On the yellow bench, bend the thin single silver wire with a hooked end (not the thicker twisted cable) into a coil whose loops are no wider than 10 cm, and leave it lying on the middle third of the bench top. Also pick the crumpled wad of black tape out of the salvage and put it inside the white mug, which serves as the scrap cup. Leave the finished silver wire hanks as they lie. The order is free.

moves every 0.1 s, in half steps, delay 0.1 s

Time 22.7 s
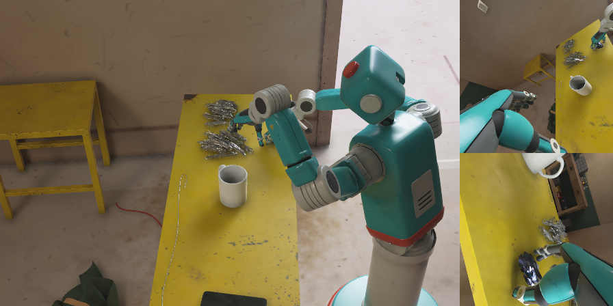C540 R527831653492598519404498472048t510504583i516564583m504560583r494527543l486526539e597785641 L504738544500600500568500426064t510508581i514431582m503430583r492430580l481431568e539740502

hold
Ri500499500
hold
hold
R504500498
R504502498
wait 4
Ri501499500
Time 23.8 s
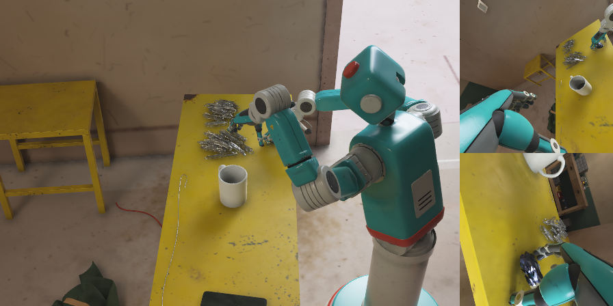C540 R527831653492598519404498472052t510500582i516562583m504562583r494526544l486526539e596785641 L504738544500600500568500426064t510508581i514431582m503430583r492430580l481431568e538740502

Rt501500500
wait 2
Rt500507500i500493500m500493500
Rt500512500i500488500m500488500
Ri500488500m500488500
Rt501511500i500488500m500489500
Rt501510500i500489500m500495500
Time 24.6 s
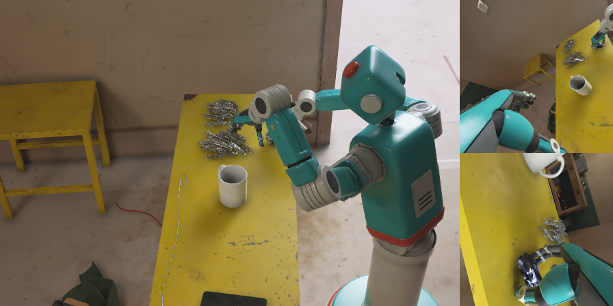C540 R526831653492598519404497472034t509509582i516554583m504550583r494526544l486526539e596785641 L504738544500600500568500426064t510508581i514431582m503430583r492430580l481431568e538740502

Rt501500500i500495500
Rt500498500i500494500m500500499
R504504500t500503500i500498500m500496499
Rt501510498i500495499m500494498r500500499l500500499
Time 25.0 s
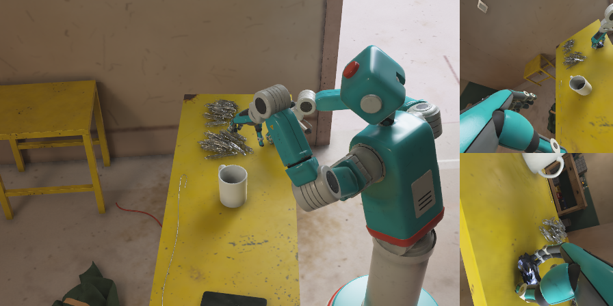C540 R526831653492598519404497472030t510509582i516550583m504549583r494526544l486526539e596785641 L504738544500600500568500426064t510508581i514431582m503430583r492430580l481431568e538740502

Rt501512498i499494499r500500498l500500498
Rt501510498m499494498
Rt500506499i499494499m499495499r500500498
Rt500503499i500494499r500500498l501500498
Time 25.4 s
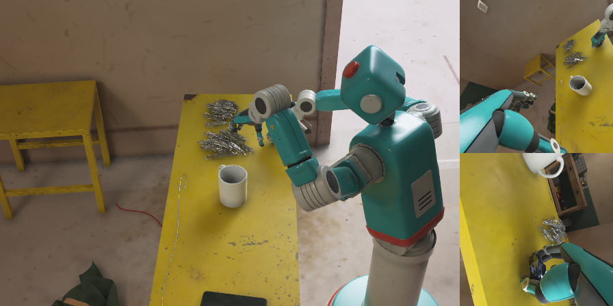C540 R526831653492598519404497472016t511520581i515548583m504543581r494526542l486526538e596785641 L504738544500600500568500426064t510508581i514431582m503430583r492430580l481431568e538740502

Rt500503500i500494499m500498500
R504502498r500500498
R504498498500500500500t500502500i500496500m500497500l500500499
Rt500502500i500496500
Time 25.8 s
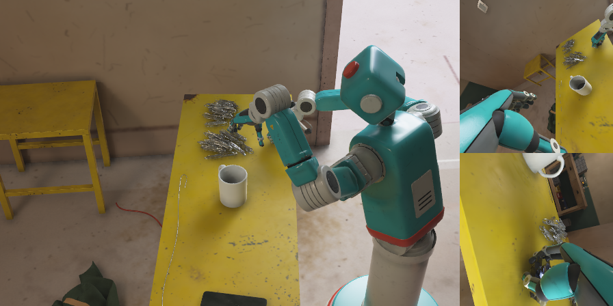C540 R526831653492598519404497472010t511523581i515544582m504541581r494526540l486526536e596785641 L504738544500600500568500426064t510508581i514431582m503430583r492430580l481431568e538740502

R504496498i500497500m500497500r500501499l500501499
Rt500502500i500497500
Rt500501500
Ri500499500
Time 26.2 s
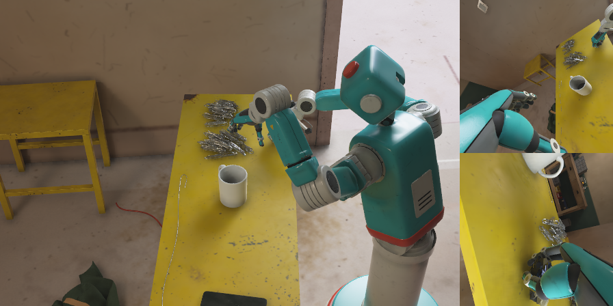C540 R527831653492598519404497472006t511523581i515540582m504539582r494527539l486527535e597785641 L504738544500600500568500426064t510508581i514431582m503430583r492430580l481431568e539740502

Rm500498500r500500501l500500501
hold
Rt499502500
Ri500499500m500498499
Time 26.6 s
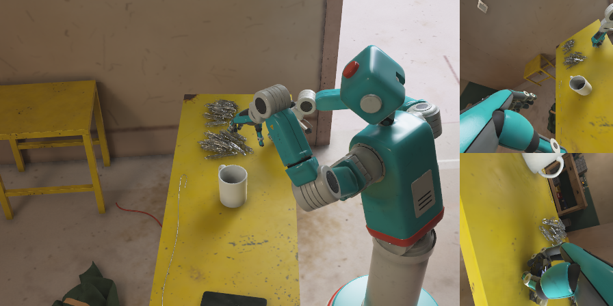C540 R527831653492598519404497472006t511523581i515539582m504539582r494527539l486527536e597785641 L504738544500600500568500426064t510508581i514431582m503430583r492430580l481431568e539740502

hold
Rm500497499
Rt500503499i500499500
hold
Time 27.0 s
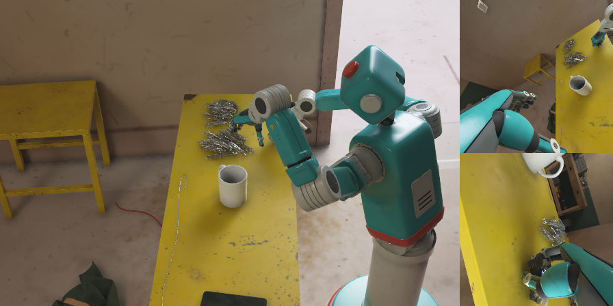C540 R527831653492598519404497472005t511523581i515539582m504538582r494527539l486527536e597785641 L504738544500600500568500426064t510508581i514431582m503430583r492430580l481431568e539740502

hold
R502492495i500499500
R501484491
R498474486
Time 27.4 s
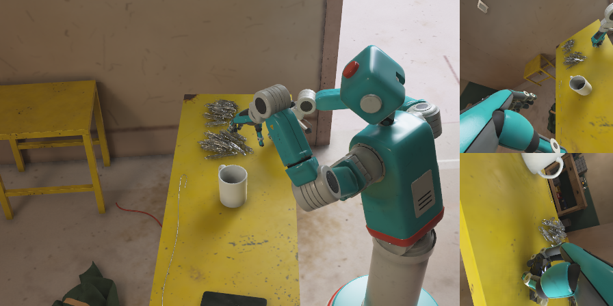C540 R526830652492598519404497472005t511523581i515539582m504538582r494527539l486527536e597785641 L504738544500600500568500426064t510508581i514431582m503430583r492430580l481431568e539740502

R493466479
R488458466499500503500
R482456453500498504500
R475458441499498507500
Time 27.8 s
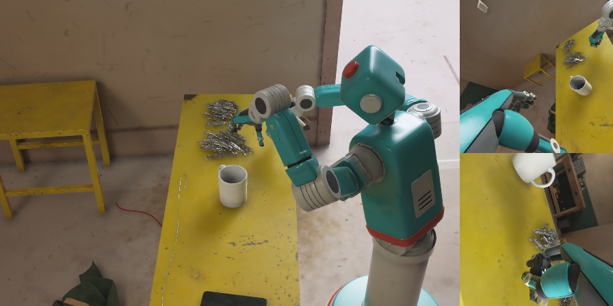C540 R524823647491598518404496472005t511523581i515539582m504538582r494527539l486527536e597782642 L504738544500600500568500426064t510508581i514431582m503430583r492430580l481431568e539740502

R471460432498498510500
R468462424498498510500
R465462423498498510500
R466462425498500510500
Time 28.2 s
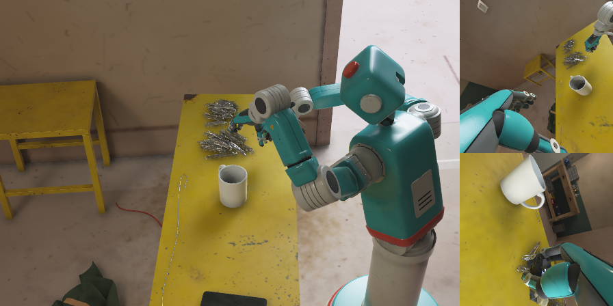C540 R517815633485597517405490471005t511523581i515538582m504538582r494527539l486527536e593779641 L504738544500600500568500426064t510508581i514431582m503430583r492430580l481431568e539740502

R469460426496500510500e464484481
R471456426496498510500
R470456428496498510500
R470458428498498512500
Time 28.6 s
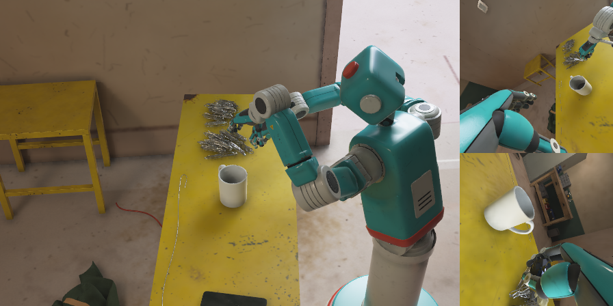C540 R510806617478596514406483470005t511523581i515538582m504538582r494527539l486527536e586776637 L504738544500600500568500427064t510508581i514431582m503430583r492430580l481431568e539740502

R467462427498498512500
R463472427498498510500e455486456
R461484428497498508500e455480450
R460494432497498508500e458486446
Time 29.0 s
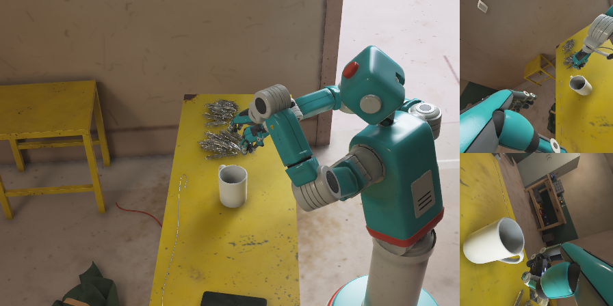C540 R502800602471595513408476470005t511523581i515538582m504538582r494527540l486527536e577773629 L504738544500600500568500427064t510508581i514431582m503430583r492430580l481431568e539740502

R461498438e462498442
R467500449500500504500
R476502458500500504500
R484500472
